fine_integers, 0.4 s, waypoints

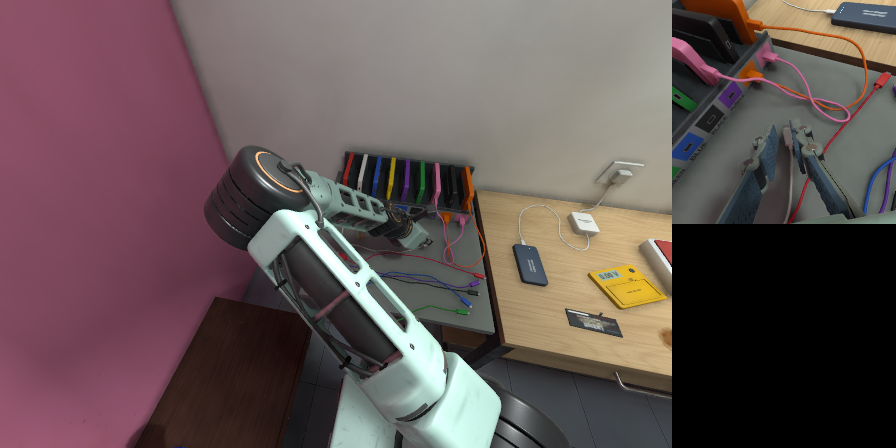R 548 13 51, 50 -50 -71, -71 -71 -1, 19. Base. Camera -5 154 696, 63 16 -76, 24 -97 0
54849,1254,5078,24585,-10211,10238,1942,0,0,0

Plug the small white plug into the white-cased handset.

54646,1213,1961,24577,-10223,10237,1941,6,1,-5
